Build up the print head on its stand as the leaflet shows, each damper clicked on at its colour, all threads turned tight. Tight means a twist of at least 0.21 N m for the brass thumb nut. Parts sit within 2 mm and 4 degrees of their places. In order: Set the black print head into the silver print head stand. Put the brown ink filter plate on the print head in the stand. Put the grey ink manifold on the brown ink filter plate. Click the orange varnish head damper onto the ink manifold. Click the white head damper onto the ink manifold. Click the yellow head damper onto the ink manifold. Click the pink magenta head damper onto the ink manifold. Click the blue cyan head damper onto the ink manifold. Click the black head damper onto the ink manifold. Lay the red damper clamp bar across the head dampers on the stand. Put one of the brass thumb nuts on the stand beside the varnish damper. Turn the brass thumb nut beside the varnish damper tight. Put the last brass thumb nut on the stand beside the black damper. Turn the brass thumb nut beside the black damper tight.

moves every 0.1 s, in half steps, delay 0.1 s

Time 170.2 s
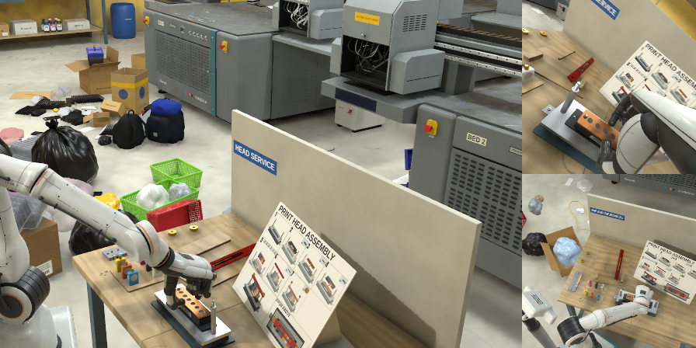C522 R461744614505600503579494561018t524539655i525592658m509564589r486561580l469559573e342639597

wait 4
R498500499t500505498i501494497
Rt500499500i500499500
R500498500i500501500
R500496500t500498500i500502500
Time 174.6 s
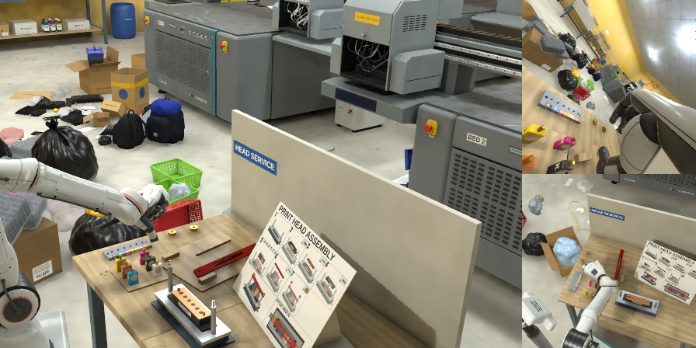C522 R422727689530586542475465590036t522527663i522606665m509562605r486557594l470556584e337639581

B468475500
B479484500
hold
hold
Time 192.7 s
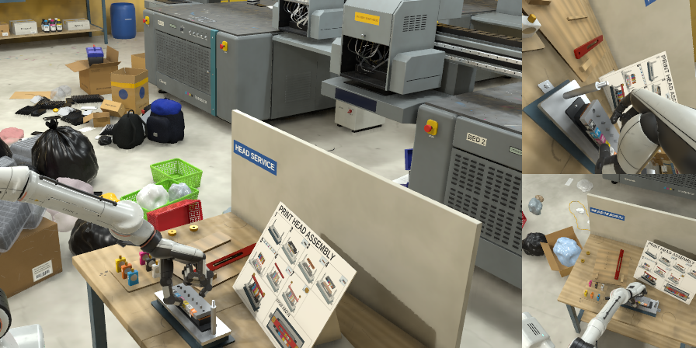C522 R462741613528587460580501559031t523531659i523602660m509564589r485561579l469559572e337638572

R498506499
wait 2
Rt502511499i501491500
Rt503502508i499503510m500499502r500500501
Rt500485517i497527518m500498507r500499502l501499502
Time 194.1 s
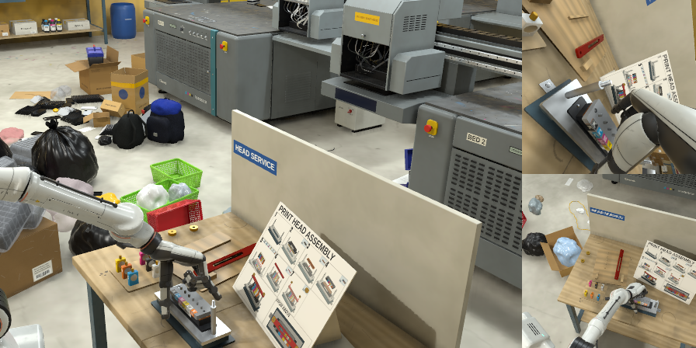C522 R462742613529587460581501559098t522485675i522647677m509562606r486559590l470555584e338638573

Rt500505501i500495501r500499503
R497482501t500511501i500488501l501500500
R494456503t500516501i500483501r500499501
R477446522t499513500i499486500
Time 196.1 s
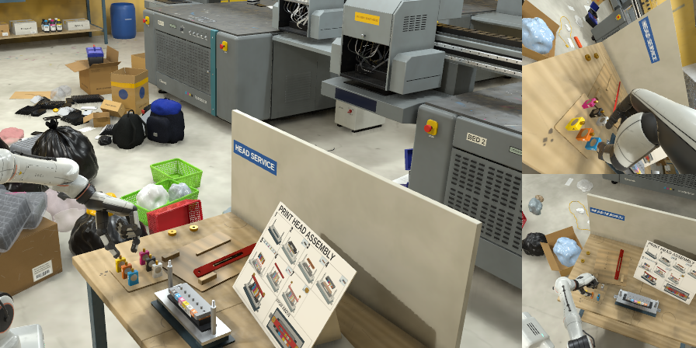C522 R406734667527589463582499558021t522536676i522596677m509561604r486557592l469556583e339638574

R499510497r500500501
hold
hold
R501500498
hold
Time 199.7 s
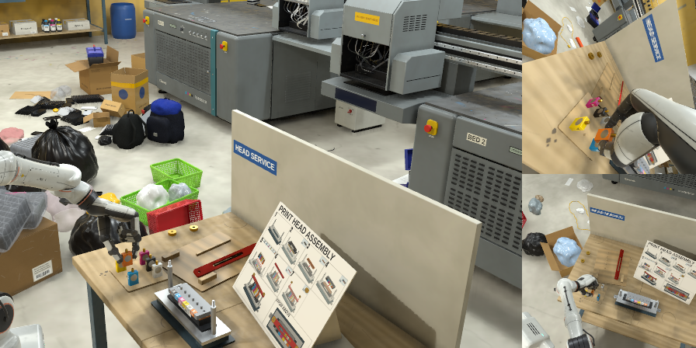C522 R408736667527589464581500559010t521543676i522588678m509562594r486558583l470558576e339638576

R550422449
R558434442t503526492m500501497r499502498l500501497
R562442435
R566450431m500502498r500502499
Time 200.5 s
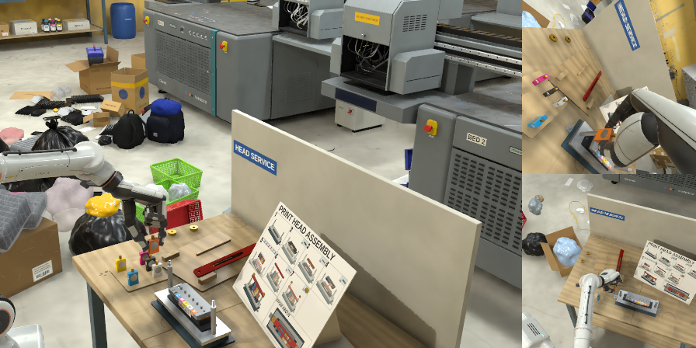C522 R434711640527589464580500560011t521543676i522588678m509564589r486560580l469559572e329640560

R572482425
R574488424
R574494424
R572502425
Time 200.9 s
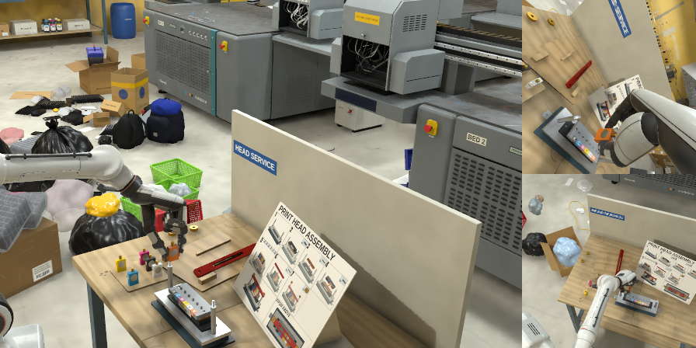C522 R450707623527589464580500560011t521543676i522588678m509564589r486560580l469559572e325640563

R572512425
R566528431
R559548441
R540562458
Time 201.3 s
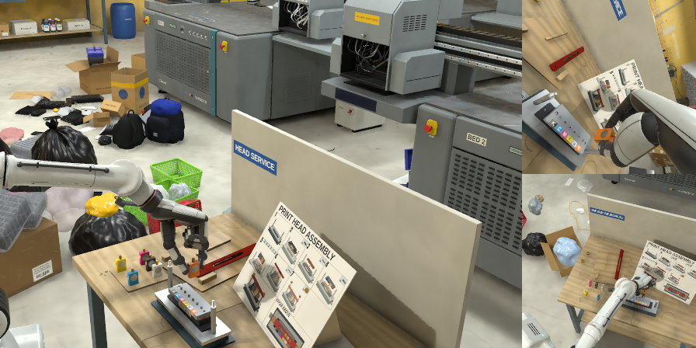C522 R465711608527589464580500560011t521543676i522588678m509564589r486560580l469559572e328639569

R517568482
R502562496
R497550501
R497532501
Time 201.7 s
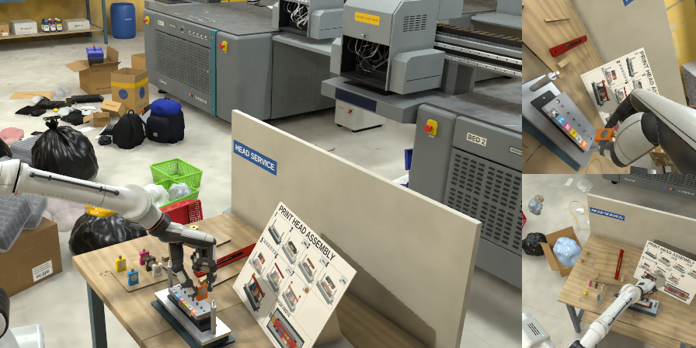C522 R469725604527589463580500559011t521543676i522588678m509564589r486560580l469559572e334638571

hold
R498502499
hold
hold
hold
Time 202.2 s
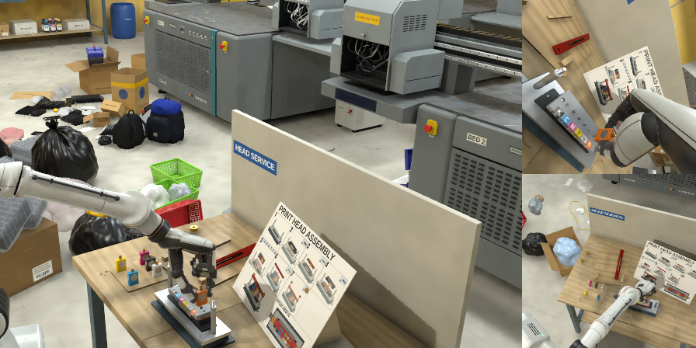C522 R469728604527589463580500559011t521543676i522588678m509564589r486560580l469559572e334638572

R500506500500504500500
R499512502501510498500
R500514500
R498514499500502500500
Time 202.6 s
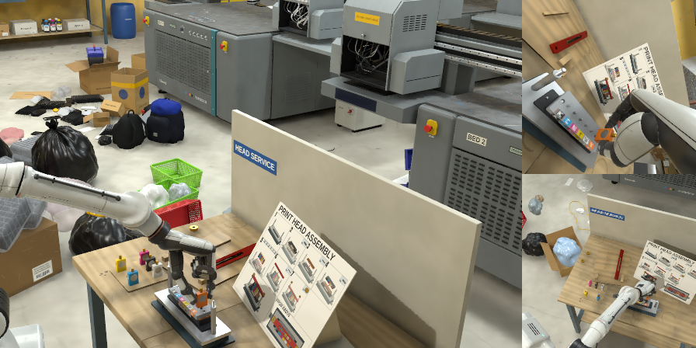C522 R469730604526589462583499556011t521543676i522588678m509564589r486560580l469559572e335638572

R498516499
R500518500
R498518499
R498524499
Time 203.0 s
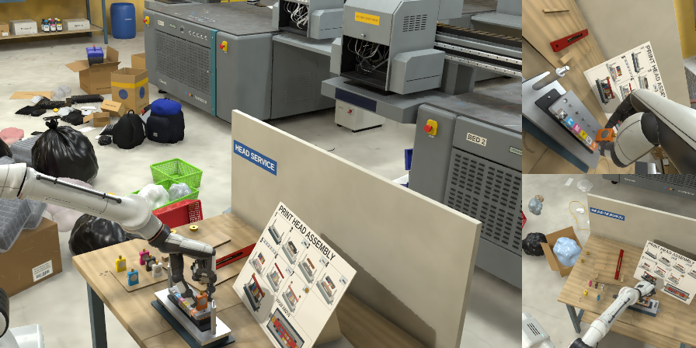C522 R469732604526589462583499556011t519543676i522588678m509564589r486560580l469559572e336638572

R499528497
R499530497
R499530497
R499526497
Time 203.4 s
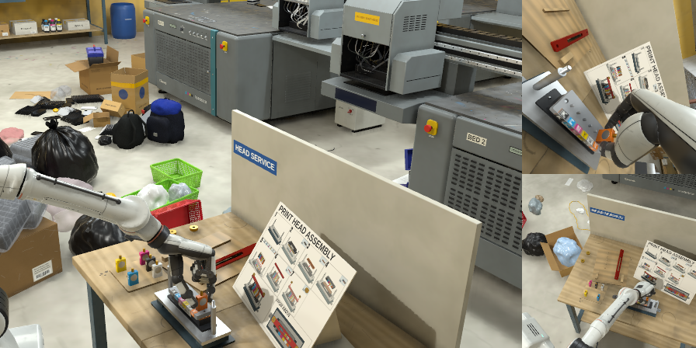C522 R469732605527588462583498556011t518543676i522587677m509564589r486560580l469559572e337638572

R500516496501496503500
R498504495501490503500
R497498496
R499494497
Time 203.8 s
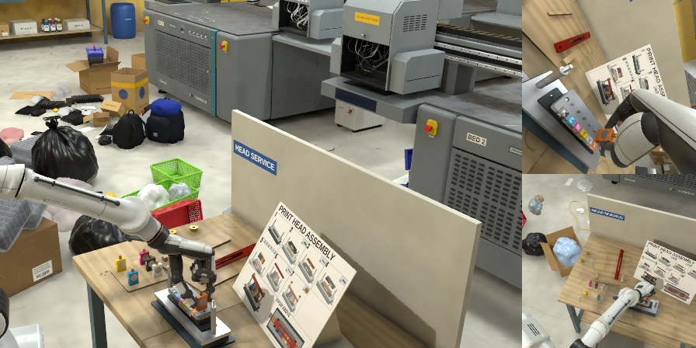C522 R469732604528589463581499559012t520543676i522588678m509564589r486560580l469559572e335638572

hold
Rt503526492i505474491r499501499
R500496500
hold
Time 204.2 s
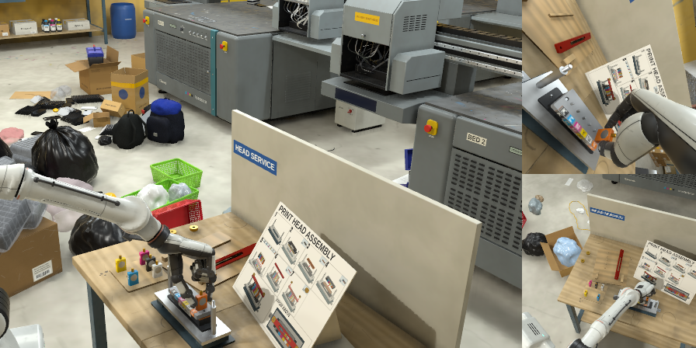C522 R469731604528589464580499559012t521543676i523588678m509564589r486561579l469559572e335638572

hold
hold
R498500499499508502500
R498500499499518502500
R500498500499522502500
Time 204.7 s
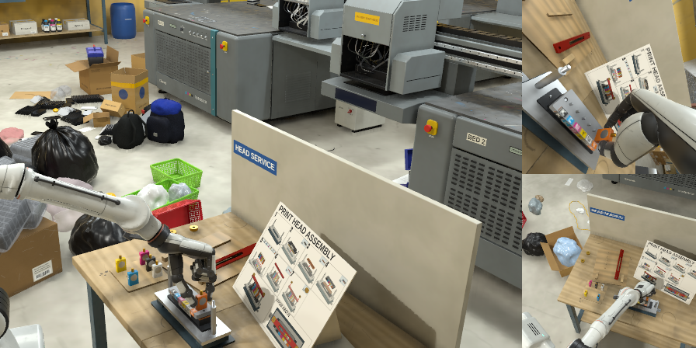C522 R469731604526589463582499557012t521543676i524588678m509564589r485561579l469559572e336638572

R500498500497520501500
R499498497498500499500
R496500498500480500500
R496496495500478500500
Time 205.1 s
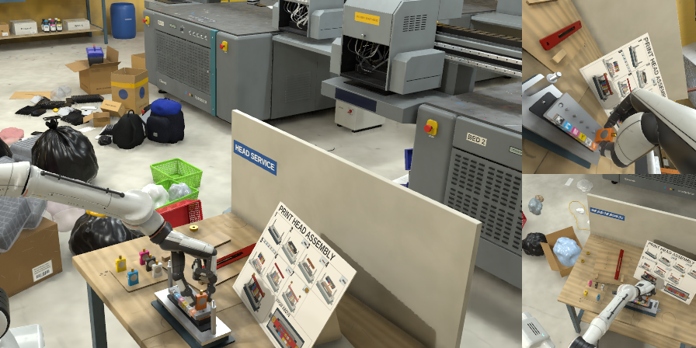C522 R469731604522589460587500549011t519543676i524588678m509564589r485561579l469559572e338638573

R497496496500484500500
R498498499500490500500
R499498497
hold
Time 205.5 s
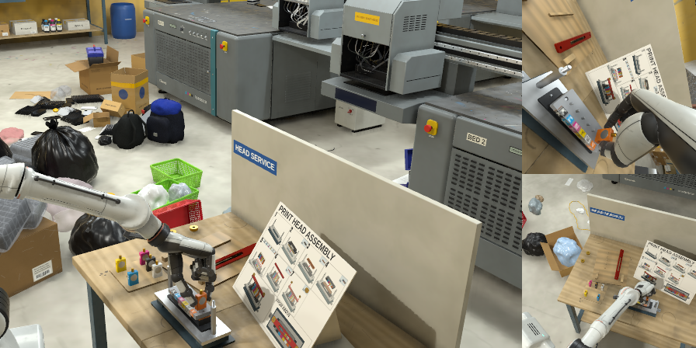C522 R469731604527589463580500559011t519543676i524588678m509564589r485561579l469559572e335638572

hold
hold
R500490500
R500484500503502499500
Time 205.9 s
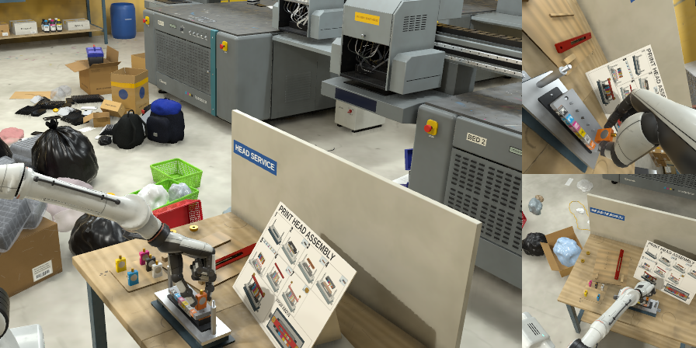C522 R469731604527589463580500560011t520543676i524588678m509564589r485561579l469559572e335638572

R498486499
hold
hold
R500500500
hold
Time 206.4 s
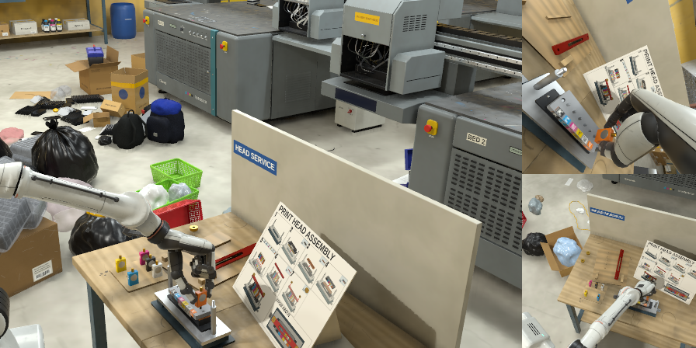C522 R469728604527589464581499559011t519543676i524588678m509564589r485561579l469559572e334638572

hold
hold
R501502498503508499500
R501504498504518500500
R501504498504522500500
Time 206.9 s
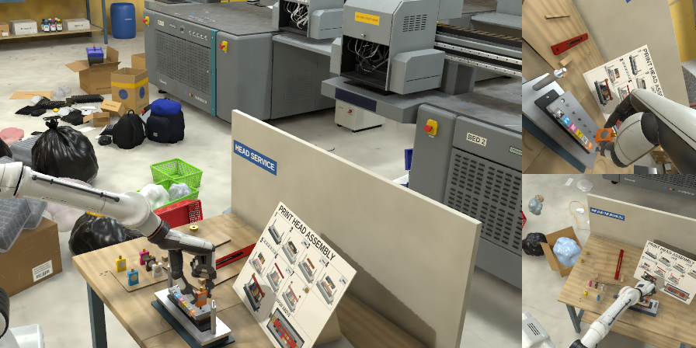C522 R469729604526589464582499557011t519543676i524588678m509564589r485561579l469559572e335638572

R501502498505520498500
R500504500503512499500
R498506499
hold
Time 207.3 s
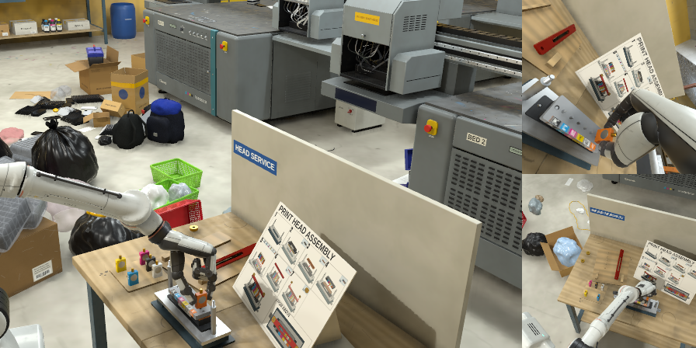C522 R469730604521591464589497545011t519543676i524588678m509564589r485561579l469559572e336638572

R501504498
R500510500
R498516499
R496518498
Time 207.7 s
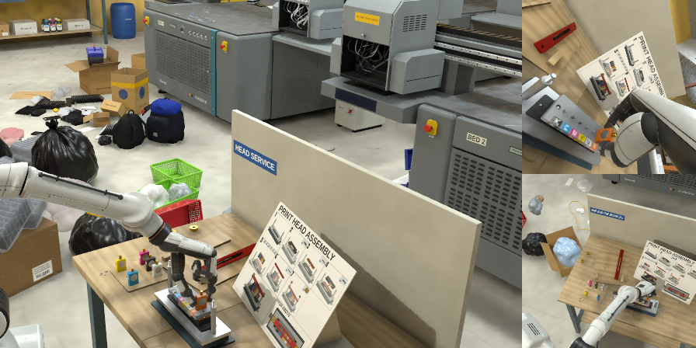C522 R469731604521591463589497545011t519543676i524588678m509564589r485561579l469559572e337638572

R499524497t506526492
R499530497
R497534496
hold
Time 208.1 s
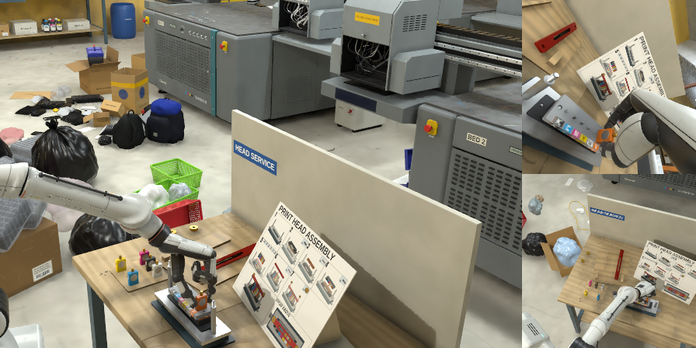C522 R469732604523590463589496545011t517543676i524587678m509564589r485561579l469559572e337638573

hold
R498518495500496504500
R498504495500492504500
R500498496
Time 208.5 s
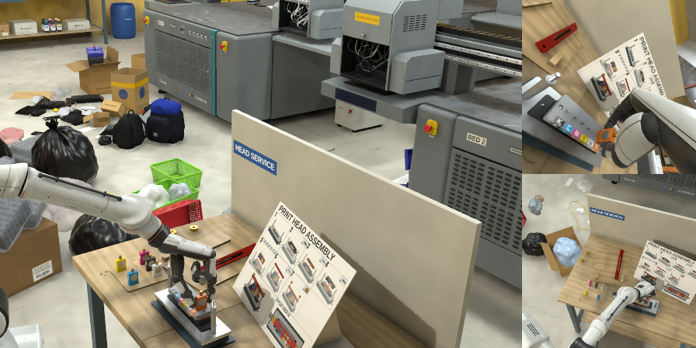C522 R469732604523590464589496546011t517543676i524587678m509564589r485561579l469559572e337638572

R499494497
R501494498
Rt504527492
hold
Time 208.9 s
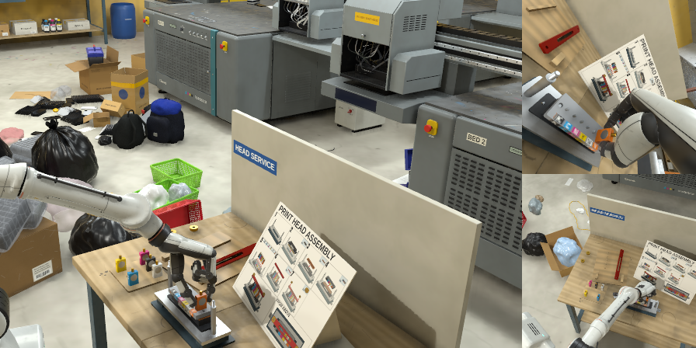C522 R469731604523591464588497548012t519543676i524587678m509564589r485561579l469559572e336638572

R498498499
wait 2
Rt503520494i502480493
Rt501507498i500493498
Rt500499500i500501500
Rt500499500i500501500
R498488499t500499500i500502500
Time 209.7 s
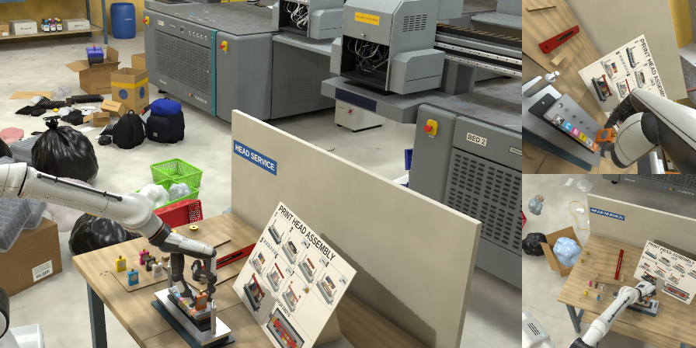C522 R469731604523591464588497548014t519541676i524589678m509564589r485561579l469559572e336638572

R498472499t500498500i500502500
R498454504t501495500i500506500m500499503r500499502l500499502
R494444511500498500500t502493500i499508500m500499508
R478442533t502495500i498507500m500499508r500497509l500499506
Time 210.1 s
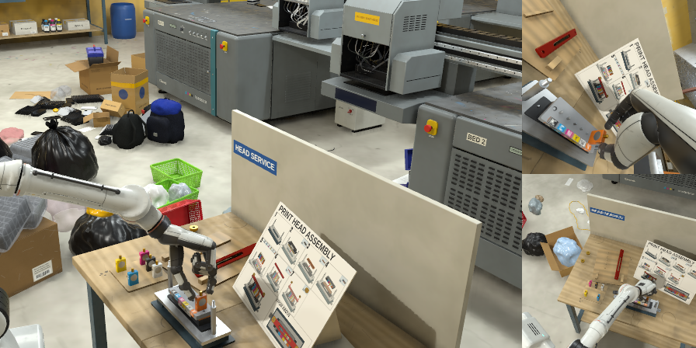C522 R469724605523591464587497548020t519537676i524593678m509563590r485560580l469559573e335638572

R463446557500498500500m500500509r500498506l501497509
R452458577497496501500t501500500m500500508
R450474582497496501500i499500500m500498506r501498505l501500504
R445490586499496502500m499499504l501500503
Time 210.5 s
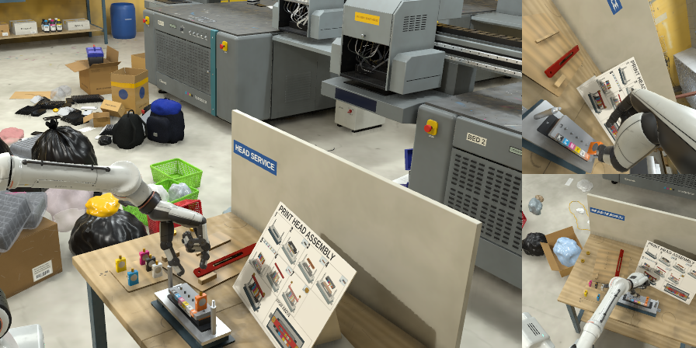C522 R460714618524590464586497551026t521534676i522599678m509563602r486558587l469556581e331639569

R445498586499494502500m499500502r500499504
R447504587499494502500r500500502
R448510585499496502500m500500501r500501502l500499501
R446518585498496504500m500500501r500501502
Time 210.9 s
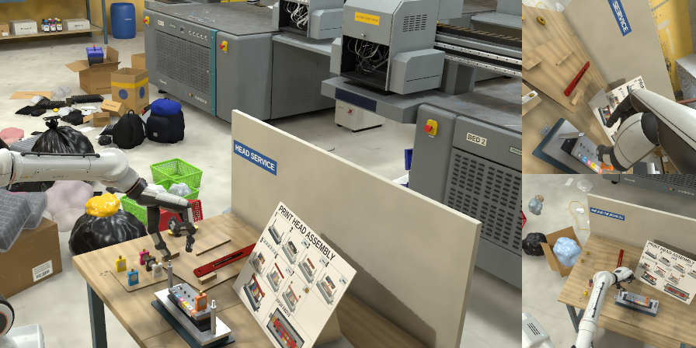C522 R449713637526590464584497554025t521534676i522599678m509562605r486556592l470556584e333638568

R446524585498494504500
R449530584499494502500
R451534580l501500500
R452544574501496503500
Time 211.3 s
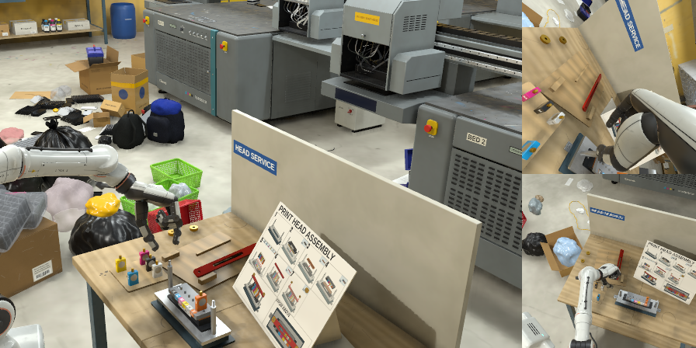C522 R437719656527589463583499556025t521534676i522599678m509561605r486557594l469555585e338638572

R457554568499494502500
R469564549
R479568532
R489556512
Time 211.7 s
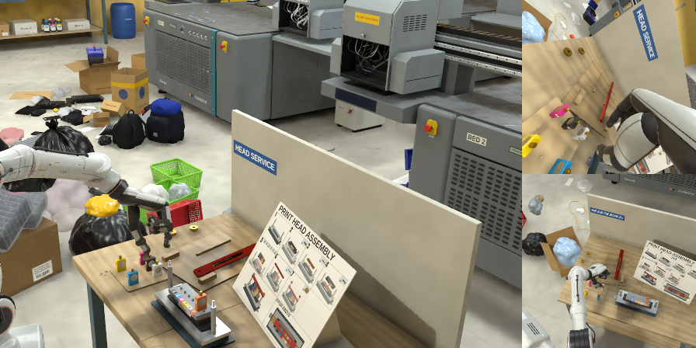C522 R429731670527589462581500558025t521534676i522599678m509561605r486557594l470555585e343639582

R496540503502498501500
R499518497
R499506497
hold
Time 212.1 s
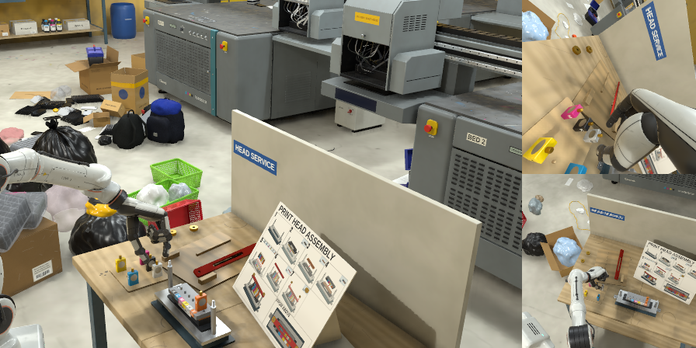C522 R428739671527589463581500559025t521534676i522599678m509561605r486557594l470555585e345639586

hold
hold
R502510496
R503524495502500501500
R503532495
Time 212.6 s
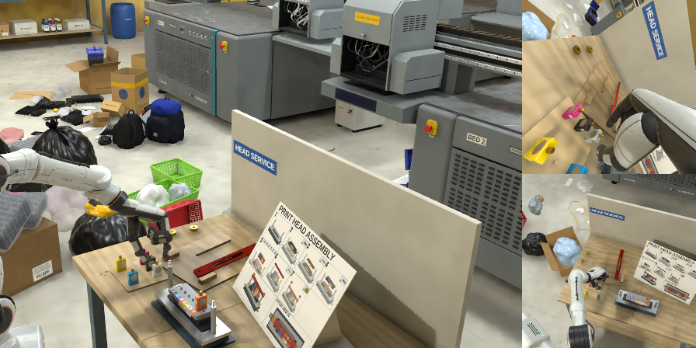C522 R428740671527589463581500559025t521534676i522599678m509561605r486557594l470555585e345639586

R504532497
R501532498
R499526497
R499514497
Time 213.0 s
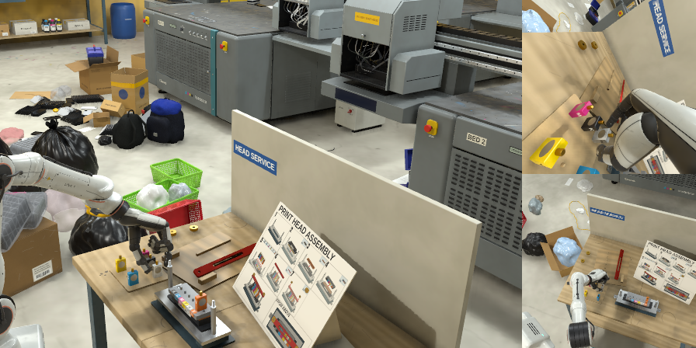C522 R429748671527589463581500559025t521534676i522599678m509561605r486557594l470555585e347640589

hold
hold
R499498497
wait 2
Rt500504501i500494500
hold
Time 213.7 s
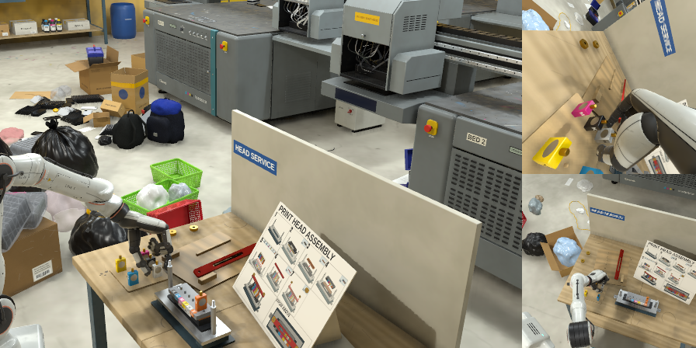C522 R429749671527589464581500559025t521534676i522599678m509561605r486557594l470555585e347640589

Rt500504500i500494500
Rt500506500i500494500
Rt500506500i500494500
Rt500505500i500494500
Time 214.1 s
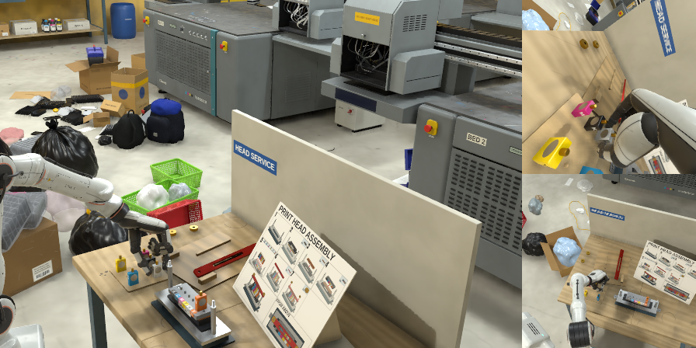C522 R429749671527589464581500559015t521540677i522592679m509561605r486557594l470555585e347640589

Rt500501499i500497499
Rt501510497i501488497m500500498r500500498l500501498
Rt502521494i503479493m500500495r500500496l501500496
Rt503528491i505473490r500500496l501501496
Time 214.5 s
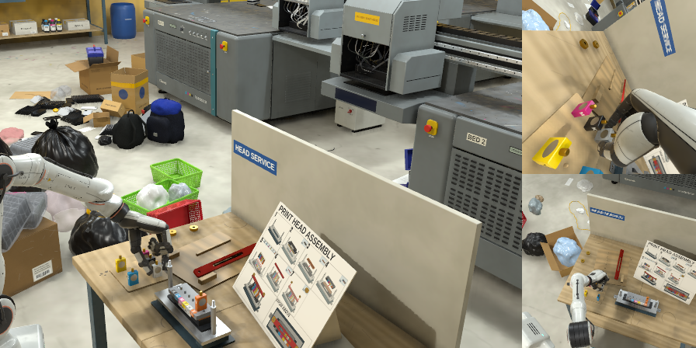C522 R429749671527589464581500559012t521542676i522589678m509562604r486557593l470556584e347640589

R499492497m500500495r500500496l501501496
R501480498t502528491i504473490m500500496r500500496l501501496
R502464496m500500496r500500496
R501450494m500500496r500501496l500501497
